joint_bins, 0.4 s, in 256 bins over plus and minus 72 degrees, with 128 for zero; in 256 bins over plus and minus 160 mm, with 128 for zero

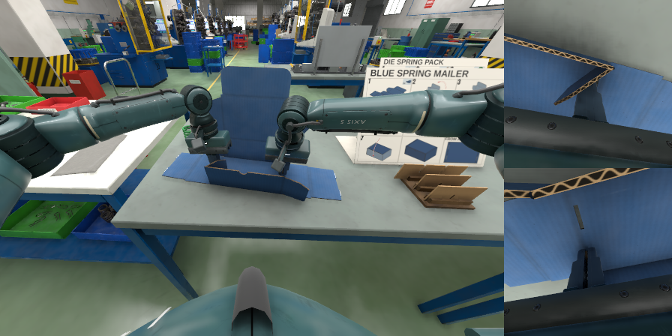R joints 105 27 -106 97 -92 76 -99, 510 -96 17, 25 -4 -97, 18 98 1, 3. L joints 94 30 -90 84 101 -88 45, 501 105 24, -7 -13 -99, 17 98 -14, 0. Torso joints 245. Base. Head 0 40. Camera 112 0 363, 76 0 -65, 0 -100 0

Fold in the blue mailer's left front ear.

128 128 128 128 128 128 128 0 131 120 124 129 130 120 137 0 128 128 128 128 128 128
